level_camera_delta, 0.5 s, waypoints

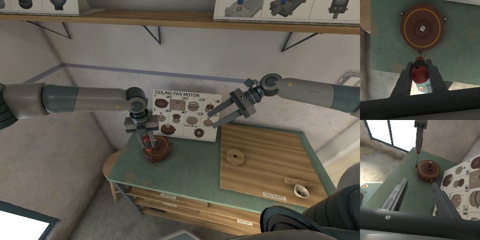R 148 436 441, -78 62 -10, -13 0 99, 60. L -152 538 380, 0 100 0, 99 0 12, 33. Base. Camera 1585, 0 70 71, 100 0 0

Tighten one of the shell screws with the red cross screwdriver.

R500499501 L500497499500552500490 B500500500
